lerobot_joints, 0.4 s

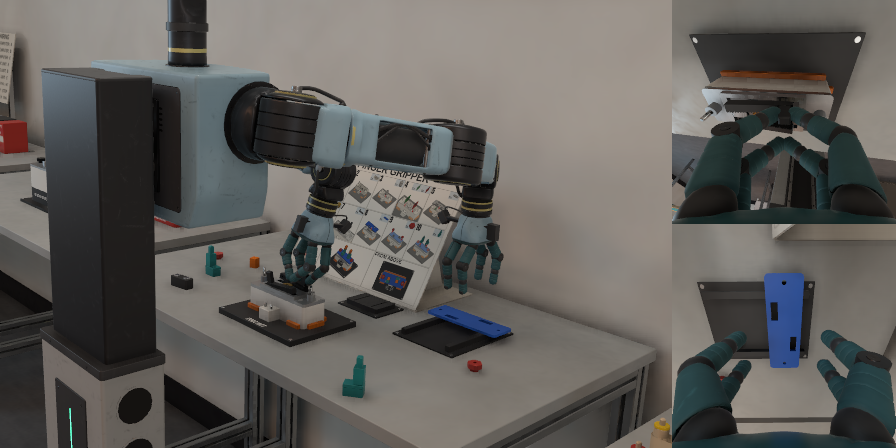R joints 81 24 -97 59 -92 76 -145, 589 -175 923, 0 0 -100, 100 1 0, 77, tips 18 -47 131, 19 47 131, -19 47 131, -19 -47 131. L joints 79 21 -102 103 -91 87 -7, 336 49 920, -23 15 -96, -2 -99 -15, 6, tips 19 11 130, 19 -10 130, -19 -5 128, -19 5 128. Torso joints 770. Base. Camera -663 -1141 1422, 66 71 -25, 74 -67 4
{"right_j1.pos": 81.0, "right_j2.pos": 24.3, "right_j3.pos": -97.1, "right_j4.pos": 59.0, "right_j5.pos": -91.7, "right_j6.pos": 76.1, "right_j7.pos": -145.2, "right_grip.pos": 69, "right_thumb_x.pos": 18.3, "right_thumb_y.pos": -46.7, "right_thumb_z.pos": 130.8, "right_index_x.pos": 18.6, "right_index_y.pos": 46.5, "right_index_z.pos": 131.2, "right_middle_x.pos": -18.6, "right_middle_y.pos": 46.6, "right_middle_z.pos": 131.0, "right_ring_x.pos": -18.6, "right_ring_y.pos": -46.5, "right_ring_z.pos": 130.9, "left_j1.pos": 79.4, "left_j2.pos": 20.8, "left_j3.pos": -102.1, "left_j4.pos": 103.3, "left_j5.pos": -91.2, "left_j6.pos": 87.1, "left_j7.pos": -6.7, "left_grip.pos": 5, "left_thumb_x.pos": 18.9, "left_thumb_y.pos": 11.4, "left_thumb_z.pos": 129.8, "left_index_x.pos": 18.6, "left_index_y.pos": -10.4, "left_index_z.pos": 130.2, "left_middle_x.pos": -18.6, "left_middle_y.pos": -5.0, "left_middle_z.pos": 128.0, "left_ring_x.pos": -18.6, "left_ring_y.pos": 5.4, "left_ring_z.pos": 128.2, "t1.pos": 770.4, "forward.pos": 0.0, "left.pos": 0.0, "turn_left.pos": 0.0}

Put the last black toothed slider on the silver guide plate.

{"right_j1.pos": 81.0, "right_j2.pos": 24.3, "right_j3.pos": -97.1, "right_j4.pos": 59.0, "right_j5.pos": -91.7, "right_j6.pos": 76.2, "right_j7.pos": -145.2, "right_grip.pos": 69, "right_thumb_x.pos": 18.3, "right_thumb_y.pos": -47.1, "right_thumb_z.pos": 130.6, "right_index_x.pos": 18.6, "right_index_y.pos": 47.0, "right_index_z.pos": 130.9, "right_middle_x.pos": -18.6, "right_middle_y.pos": 46.6, "right_middle_z.pos": 130.8, "right_ring_x.pos": -18.6, "right_ring_y.pos": -46.5, "right_ring_z.pos": 130.7, "left_j1.pos": 78.2, "left_j2.pos": 28.7, "left_j3.pos": -101.8, "left_j4.pos": 111.2, "left_j5.pos": -96.0, "left_j6.pos": 79.5, "left_j7.pos": -6.4, "left_grip.pos": 0, "left_thumb_x.pos": 18.0, "left_thumb_y.pos": -3.6, "left_thumb_z.pos": 122.8, "left_index_x.pos": 19.6, "left_index_y.pos": 15.6, "left_index_z.pos": 115.2, "left_middle_x.pos": -18.6, "left_middle_y.pos": 14.2, "left_middle_z.pos": 116.9, "left_ring_x.pos": -18.6, "left_ring_y.pos": -12.7, "left_ring_z.pos": 117.1, "t1.pos": 770.4, "forward.pos": -0.2, "left.pos": 0.1, "turn_left.pos": 0.0}
